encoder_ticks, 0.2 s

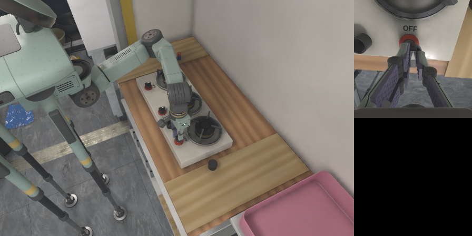R joints -4 102 76 115 73 97 72, 467 -350 930, 0 0 -100, -9 -100 0, 10. Torso joints 620. Base. Camera 145 -810 1763, 34 51 -79, 82 -57 -1
2002,3213,2917,3359,2882,3147,2863,10,620,0,0,2048

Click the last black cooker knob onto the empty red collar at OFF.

1989,3205,2919,3365,2883,3151,2918,0,619,0,0,2048
